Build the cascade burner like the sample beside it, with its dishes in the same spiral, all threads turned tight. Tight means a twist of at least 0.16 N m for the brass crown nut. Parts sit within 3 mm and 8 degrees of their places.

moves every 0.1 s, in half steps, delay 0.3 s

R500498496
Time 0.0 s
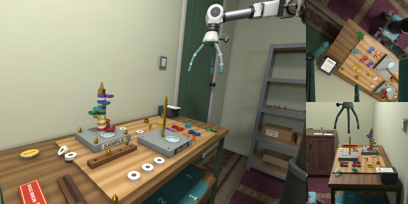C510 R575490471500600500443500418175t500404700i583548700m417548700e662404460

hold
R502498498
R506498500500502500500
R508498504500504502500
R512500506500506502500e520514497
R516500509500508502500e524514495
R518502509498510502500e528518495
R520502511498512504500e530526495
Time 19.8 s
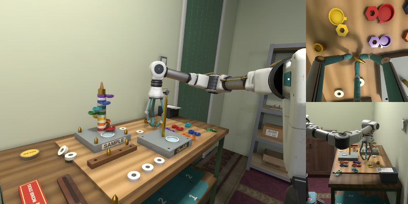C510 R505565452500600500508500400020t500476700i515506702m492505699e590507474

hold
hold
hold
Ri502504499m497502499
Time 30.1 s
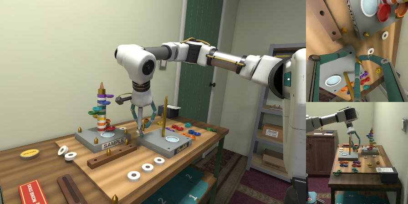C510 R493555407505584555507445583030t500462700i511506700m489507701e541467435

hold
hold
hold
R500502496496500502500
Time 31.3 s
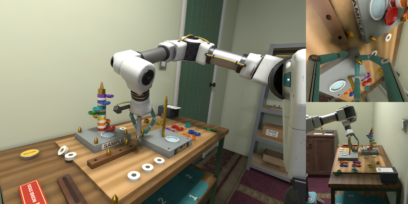C510 R493559405504584554508446584030t500462700i511506700m489507701e540468433

R500512498
R500510498
hold
hold
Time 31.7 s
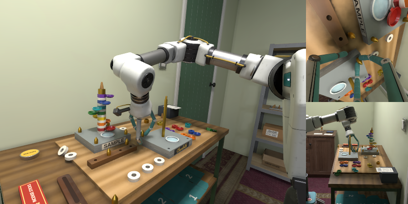C510 R493561405504584554508446584030t500462700i511506700m489507701e539469433

Ri498501499m502500499
Ri503502499m496502500
hold
Ri503502500m497502500
Ri503502501
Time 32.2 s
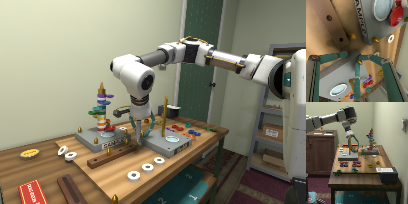C510 R493562405504584554508446584031t500462700i512507700m488508701e539469433

Ri502501500m500500499
Rm500499499
hold
hold
hold
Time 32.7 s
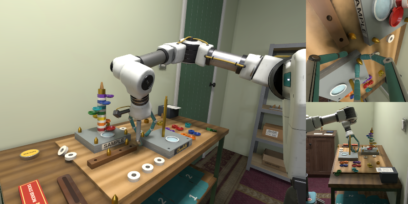C510 R493562405504584554508446584036t500462700i516509700m485509700e539469433

R502484498
R502468498
R500448498
R500438496
R500438498e514458496
R502450498e512452490
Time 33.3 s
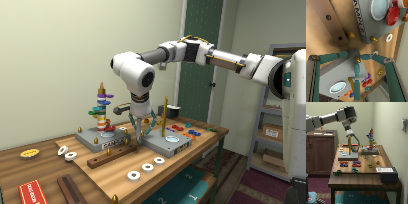C510 R493558405504584554508446584036t500462700i516509700m485509700e540467433

R500468498e510462490
Re504482494
hold
R500498498
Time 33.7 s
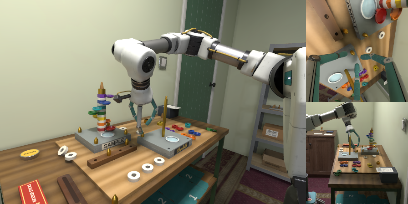C510 R493548405504584554508446584036t500462700i516509700m485509700e543459432

hold
hold
hold
R492500486496500500500t500506500
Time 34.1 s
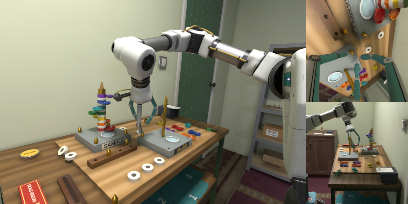C510 R493548405504584554508446584036t500462700i516509700m485509700e543458431

R481500471490498502500t500511500
R460504449478492501500t500512500
R440510430464488503500t500512500
R425518415448484502500t500501500i498499500m502499499
R419522411440482502500t500504498i493495497m507496497
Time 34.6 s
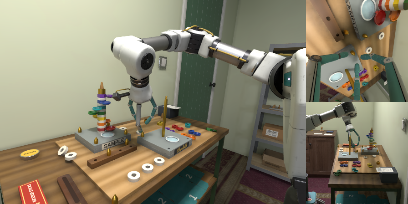C510 R491549402504586551508449586031t500470700i516509700m485509700e542460431

R419526413440482500500t500503500i500499500m500500499
R423526419448482500500i502501500
R440522434462488501500
R460516453478492501500i499500500m500500501
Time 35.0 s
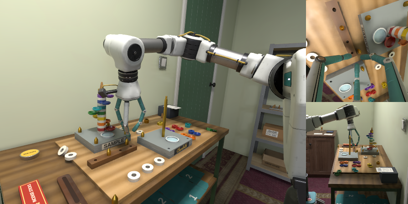C510 R478553386500597522499478597020t500477699i512507698m489507698e539471433

R479508473t500504498i493496498m507496498
R492502486496498500500t500502500i499499500m501500500
Ri502501501m498501501
R502500498
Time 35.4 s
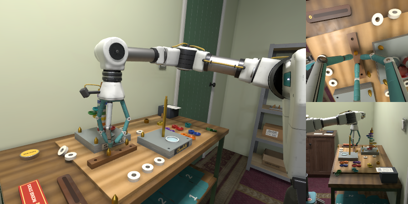C510 R468557374500600501492499600022t500480700i514508699m486508699e535479430

hold
Ri501501500
hold
hold
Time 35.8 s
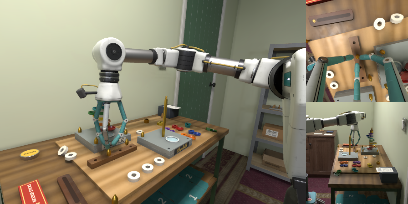C510 R467557373500600500491500600021t500482700i514508700m486508700e535479430

R500500500
hold
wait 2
R502506498
R502514498
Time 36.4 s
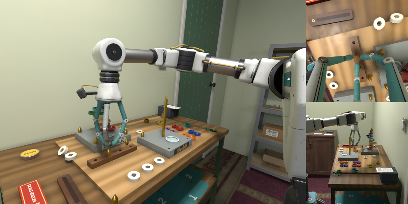C510 R467557373500600500491500600022t500482700i515509700m486508700e535479430

R502524498502500502500
R500526496
R500526496
R500522496500500500500
R500514498
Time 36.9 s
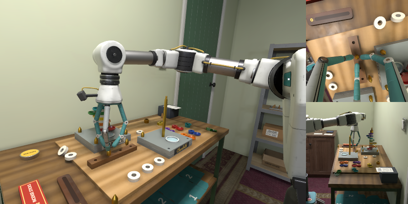C510 R467560373500600500491500600022t500482700i515509700m486508700e535481431

hold
hold
hold
Rt500505500i496498500m505497500
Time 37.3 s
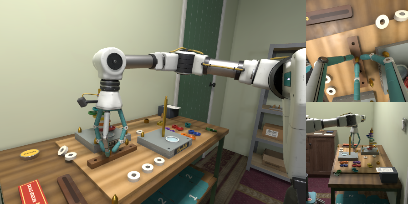C510 R467564373500600500491500600022t500482700i515509700m486508700e535483431

hold
Rt500505500i496497500m505497500
Rt500505500i496497500m505497500
Rt500505500i496497500m501499500
Rt500502499i497498499m504498498
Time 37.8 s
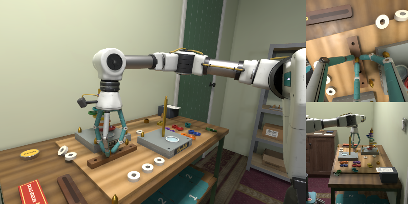C510 R467564373500600500491500600013t500487700i511507700m490506700e535483431

Rt500506497i492496496m509495496
Rt500507497i491495496m511493495
R502490498t500506498i493496497m508495497
R502472496
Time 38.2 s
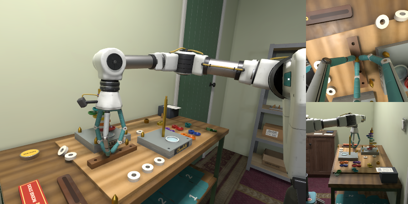C510 R467564373500600500491500600011t500488700i511506700m490506700e535483431

R518446501
R548424508e529450531
R585424517
R621442524
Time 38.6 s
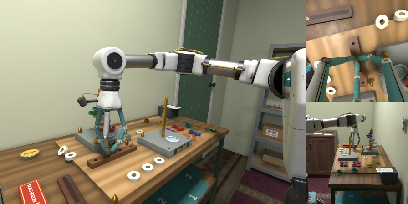C510 R467561373500600500491500600010t500488699i510506699m491506700e536481431

R643470527
R651494529t500506498i492495497m509494497
R651512529t500507497i491495496m510494496
R647526529t500508497i490494496m511493496
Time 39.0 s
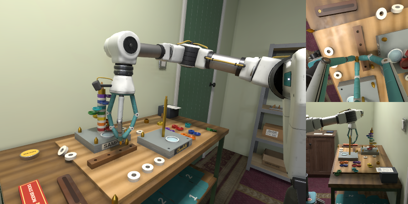C510 R483549377499600500491499600010t500488699i510506699m491506700e546472444

R625530522
R594526515
R558516508
hold
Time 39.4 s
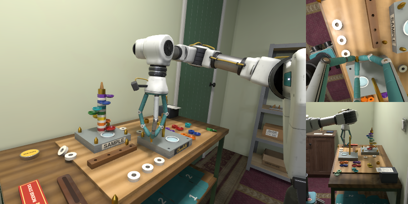C510 R509552383498600500491500600009t500489699i510506699m491505700e561473457

hold
R500500498500500498500
hold
hold
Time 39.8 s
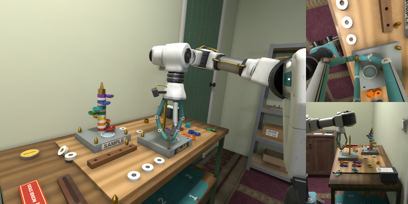C510 R519555385499600500491500600009t500489699i510506699m491505700e564474460

R502500496
R502504496504500498500
R502510496506500498500
R500512496506500498500e490496492
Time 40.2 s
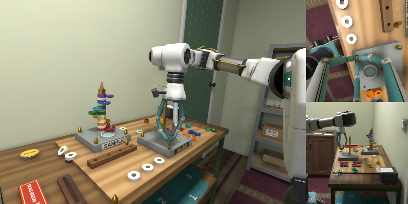C510 R519555385500600500491500600009t500489699i510506699m491505700e564474460

R500512496
R500512498
R500512498
R500512498
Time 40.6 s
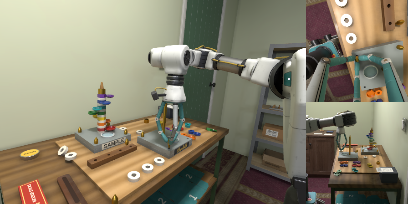C510 R519557385501600503491497600009t500489699i510506699m491505700e562473459

R502510496
R502510496
R500512498
hold
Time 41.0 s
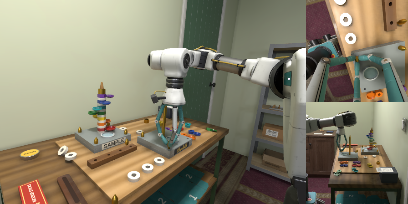C510 R519559385501600503491497600009t500489699i510506699m491505700e562474459

R500504498
hold
hold
Rt500505499i493496498m507495497
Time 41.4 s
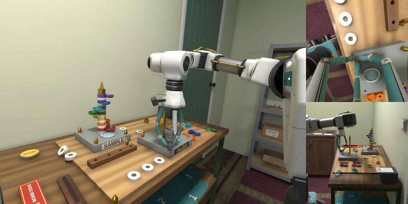C510 R519561385501600503491497600011t500488699i511506700m491506700e562475459

Rt500501500i498499500m502499500
Rt500499500i501500500m499500500
Rt500499500i501501500m499501500
Rt500498500i502501500m498501500
Rt500498500i502501500m498501500
Rt500493500i506503500m492504500
Rt500494500
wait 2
R500494496
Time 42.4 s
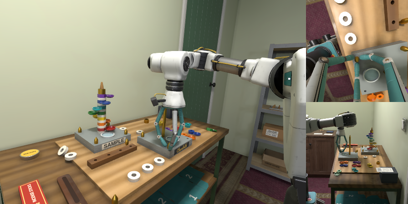C510 R519561385501600503491497600025t500481699i516509700m484509700e562475459

R500480496
R498462494
R491436482
R477424461
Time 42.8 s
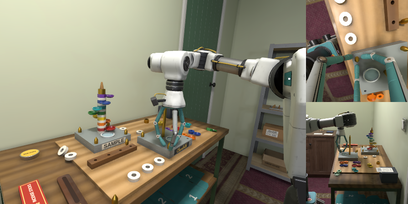C510 R519560385501600503491497600028t500480699i518510700m482510700e562475459

R456432430500500500500e450460446
R439456402e425472423
R428488385498500500500e411492409
R426512379e411508405
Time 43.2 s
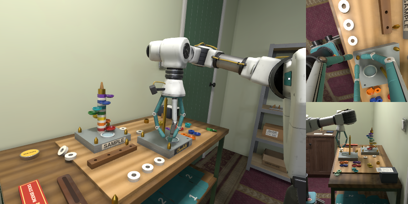C510 R516548379501600503491497600028t500480699i518510700m482510700e558469454

R426532381e417518403
R426540385498500502500
R426544385
R428546387498500504500
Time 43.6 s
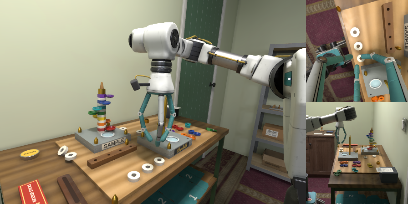C510 R503549359502600502491498600028t500480699i518510700m482510700e542468436

R432544392
R437538404498500504500
R453530424
R470520451498500502500
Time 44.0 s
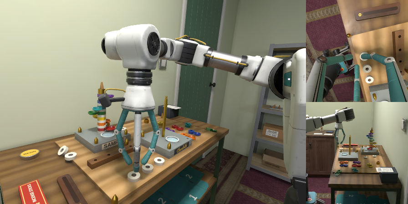C510 R490557339501600501491499600028t500480699i518510700m482510700e530474416

R487510476
hold
R500498498
hold
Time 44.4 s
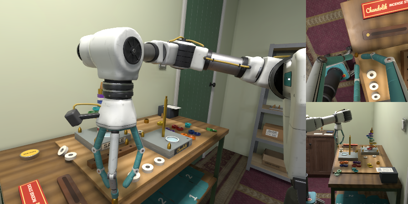C510 R483561328501600501491500600028t500480699i518510700m482510700e526478406

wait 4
R502498500
hold
hold
hold
R504508498
R504516498
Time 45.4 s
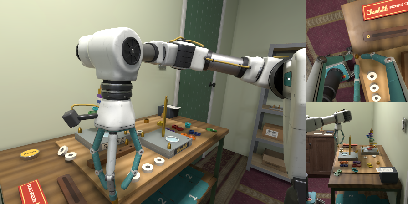C510 R483561328500600500491500600028t500480699i518510700m482510700e526478406

R504524498
R502526498
R500526498
R500524498
R500516500
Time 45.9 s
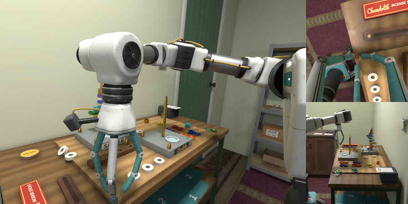C510 R484564328500600500491500600028t500480699i518510700m482510700e526480406

hold
hold
hold
Rt500502500i497499500m504498499
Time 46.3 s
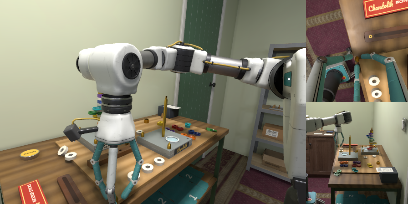C510 R483568328500600500491500600028t500480699i518510700m482510700e525482406

Rt500504500i495498500m505497499
Rt500504500m505497500
Rt500504500i495497500m504498500
Rt500504500i496497500m504498500
Rt500504500i496497500m505497500
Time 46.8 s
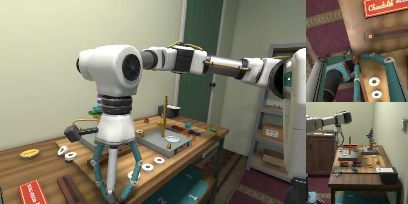C510 R483568328500600500491500600021t500483699i514508700m485508699e525482406

Rt500504500i495497500
Rt500501500i499499500m501500500
R502500498t500504498i494496497m505497497
Rt500508497i489494495m511494495
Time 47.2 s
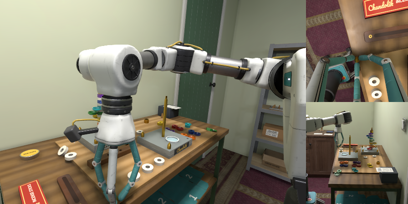C510 R483568328500600500491500600012t500487700i510506700m490506700e525482406

R502498498
R502482498
R506464504
R521440527500504500500
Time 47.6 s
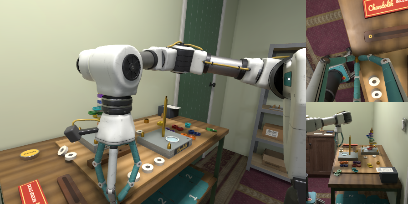C510 R483568328500600500491500600010t500488699i509505699m491506699e525482406

R542428551500506500500i490494496
R563430580500510500500
R577442599500512500500
R584458609500514500500e566464618
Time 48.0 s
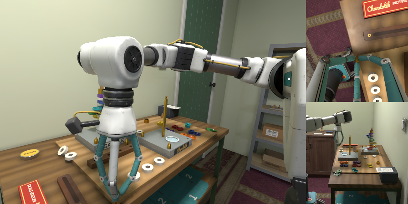C510 R485561331500600500493500600009t500488699i509505699m491506699e528476411

R586468613500514500500e576472621
R588478613500516498500e582482617
R588484615500516498500e590488613
R588492615500516498500
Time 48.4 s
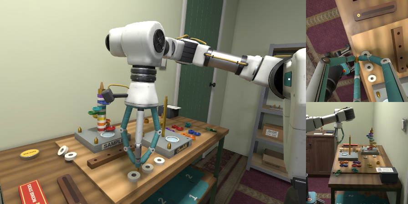C510 R498552348499600500500500600009t500488699i509505699m491506699e538469431

R588494615502516498500
R588500613502516498500
R584506613502516498500
R584512613500516498500m509494497e633518587
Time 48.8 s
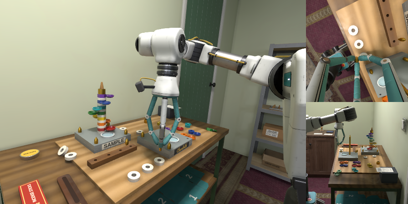C510 R513549369499600499510501600009t500488699i509505699m491506699e556468452

R582516613500514498500e641524579
R580520609502512498500e646524569
R575522601502510498500
R557520580
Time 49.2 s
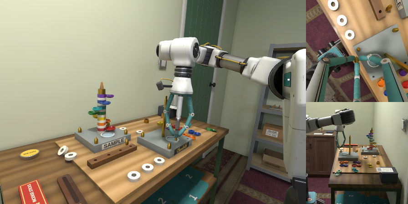C510 R528550391499600499520501598009t500488699i509505699m491506699e579471468

R540514553502504498500
R519508527
R508502508
hold
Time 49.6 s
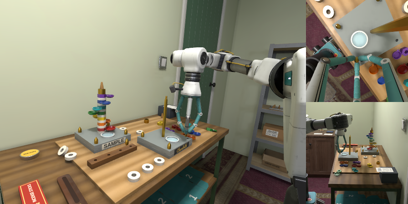C510 R541554408499600499525501597009t500488699i509505699m491506699e600476476

hold
hold
hold
R498498496
